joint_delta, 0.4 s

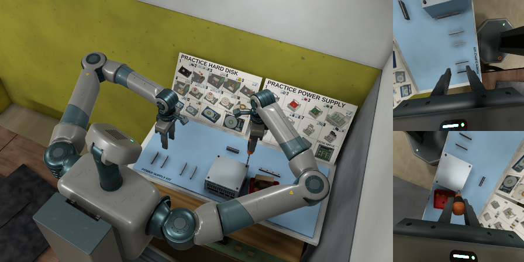R joints 100 47 -81 106 101 -103 -52, 575 -263 253, 0 0 -100, 92 38 0, 29. L joints 97 28 -91 123 97 -89 9, 471 72 160, 0 0 -100, -100 -8 0, 48. Torso joints 659. Base. Camera -365 -507 1496, 55 29 -78, 51 -86 4

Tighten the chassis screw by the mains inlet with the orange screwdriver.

R491502498503492507498471 L499500500497500500498500 B500500500
